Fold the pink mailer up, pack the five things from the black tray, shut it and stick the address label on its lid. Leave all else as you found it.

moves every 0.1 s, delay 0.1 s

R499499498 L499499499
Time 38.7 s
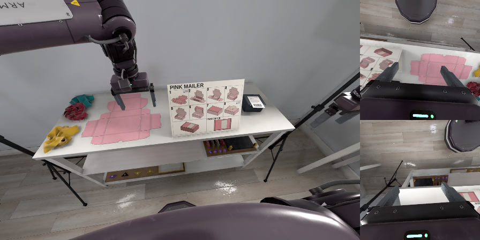C549 R644592326500600500401500484110e608501260 L457580338500600500401500484110e410506280 E491549

B501502501
R499499499 L499500498 B504509503
B509518506
B513527508
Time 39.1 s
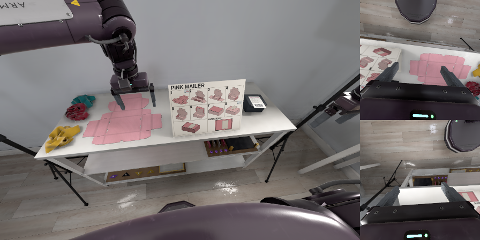C549 R643593327499600500401499484110e605501261 L456579339499600500401499484110e408506280 E491549

B517535511
B520542514
B523548516
B525553517
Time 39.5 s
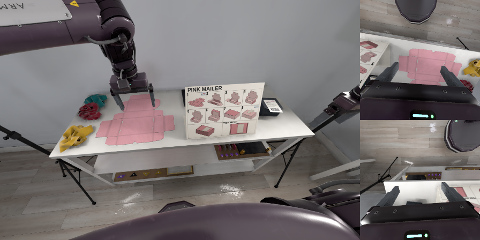C549 R643592326500600500401500484110e610501259 L456580339500600500401500484110e413506279 E491549

B527558518
B528560519
B529561520
B529561520
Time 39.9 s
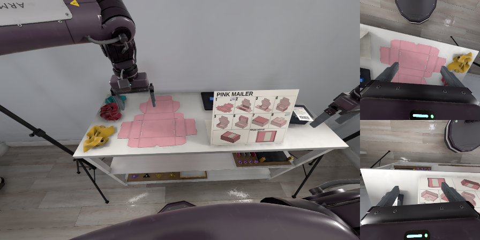C549 R644592326500600500401500484110e611501258 L456580338500600500401500484110e414506279 E491549

B528559519
B526556518
B524552517
B522547515
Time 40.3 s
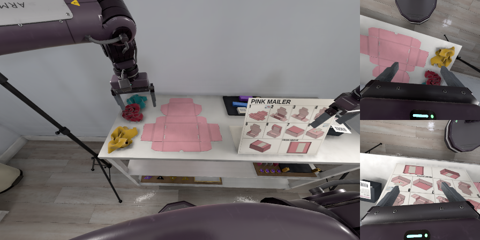C549 R645592326500600500401500484110e608501260 L457580338500600500401500484110e411506279 E491549

B520541513
B516534511
B512525509
B508517506
